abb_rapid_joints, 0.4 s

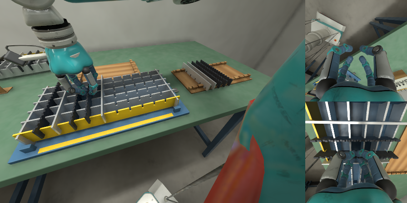R joints 67 32 -71 97 -111 89 -34, 435 -95 74, 5 -2 -100, 35 -94 4, 3, tips 0 -7 122, 7 0 122, 0 9 122, -9 0 122. L joints 107 84 -121 119 -80 60 119, 381 370 165, 0 0 -100, 30 95 0, 27, tips 0 21 123, 20 0 123, 0 -20 123, -20 0 123. Torso joints 529. Base. Head -44 44. Camera 135 -57 267, 52 -50 -69, -70 -72 0
T_ROB_R: MoveAbsJ [67.0,31.9,-70.6,97.3,-110.6,88.8,-34.1], vmax, fine, tool0;
T_ROB_R: g_MoveTo 3.0;
T_ROB_R: Set_thumb [0.0,-7.0,122.4];
T_ROB_R: Set_index [7.1,0.0,122.4];
T_ROB_R: Set_middle [0.0,9.4,122.1];
T_ROB_R: Set_ring [-8.8,0.0,122.3];
T_ROB_L: MoveAbsJ [106.5,84.2,-120.8,119.4,-80.1,60.1,118.9], vmax, fine, tool0;
T_ROB_L: g_MoveTo 27.4;
T_ROB_L: Set_thumb [0.0,20.7,123.3];
T_ROB_L: Set_index [20.3,0.0,123.5];
T_ROB_L: Set_middle [0.0,-20.1,123.3];
T_ROB_L: Set_ring [-20.0,0.0,122.9];
Set_torso [529.0];
Set_base [0.0,0.0,0.0];
Set_head [-44.1,44.0];

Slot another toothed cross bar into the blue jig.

T_ROB_R: MoveAbsJ [66.2,32.0,-70.6,96.6,-110.4,87.9,-34.6], vmax, fine, tool0;
T_ROB_R: g_MoveTo 0.0;
T_ROB_R: Set_thumb [0.0,10.9,109.9];
T_ROB_R: Set_index [-18.9,-1.0,101.4];
T_ROB_R: Set_middle [-1.0,-15.7,104.1];
T_ROB_R: Set_ring [17.0,-1.0,103.3];
T_ROB_L: MoveAbsJ [106.6,84.3,-120.8,119.4,-80.1,60.2,118.9], vmax, fine, tool0;
T_ROB_L: g_MoveTo 27.5;
T_ROB_L: Set_thumb [0.0,20.8,123.3];
T_ROB_L: Set_index [20.4,0.0,123.5];
T_ROB_L: Set_middle [0.0,-20.2,123.5];
T_ROB_L: Set_ring [-20.4,0.0,122.8];
Set_base [0.2,-0.1,0.0];
